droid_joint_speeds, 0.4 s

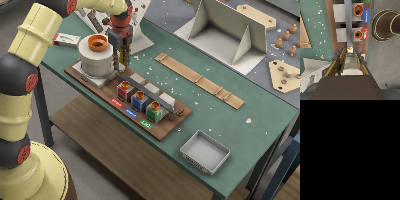R joints -21 23 25 82 0 49 103, 620 231 127, 1 0 -100, -99 -15 -1, 32. Torso joints 255. Camera -153 -745 1316, 46 47 -75, 76 -65 6

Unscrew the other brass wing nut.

[-0.01, 0.04, -0.05, 0.03, -0.01, -0.01, 0.02, 0.76, 0.000]
